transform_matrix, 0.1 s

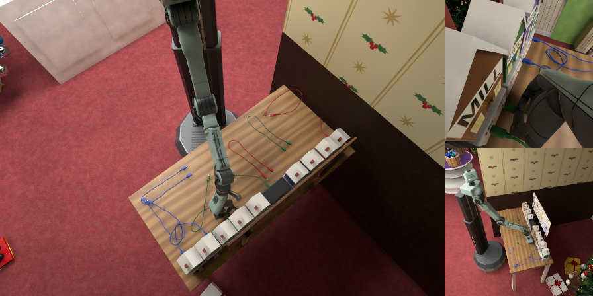R 735 144 25, 15 39 -91, 58 -78 -24, 0, tips 22 42 129, 24 69 131, 8 52 89, -13 48 79. Base. Camera 978 175 1485, -38 -3 -92, 1 100 -4
matrix: 0.803 0.576 0.151 0.735 0.485 -0.780 0.395 0.144 0.345 -0.244 -0.906 0.025; gripper: 0.000; thumb: 0.022 0.042 0.129; index: 0.024 0.069 0.131; middle: 0.008 0.052 0.089; ring: -0.013 0.048 0.079
base: 0.000 0.000 0.000

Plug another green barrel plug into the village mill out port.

matrix: 0.803 0.576 0.151 0.735 0.486 -0.780 0.395 0.144 0.345 -0.244 -0.906 0.024; thumb: 0.022 0.042 0.128; index: 0.024 0.067 0.130
